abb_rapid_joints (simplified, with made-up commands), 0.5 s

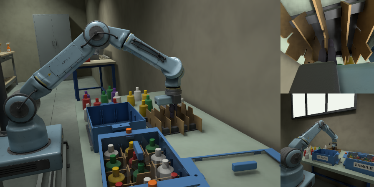R joints 3 46 -15 79 -6 66 51, 652 -131 60, 0 -1 -100, -100 0 0, 2. Torso joints 451. Base. Camera 253 -996 401, 27 93 -25, 95 -29 -4
MoveAbsJ [3.4,46.1,-15.4,78.7,-5.8,66.5,50.8], v10, fine, tool0;
g_MoveTo 2.0;
Set_torso [450.7];
Set_base [0.0,0.0,0.0];

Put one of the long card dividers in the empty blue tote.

MoveAbsJ [3.1,38.9,-16.6,78.3,-10.2,76.1,47.4], v200, fine, tool0;
g_MoveTo 0.0;
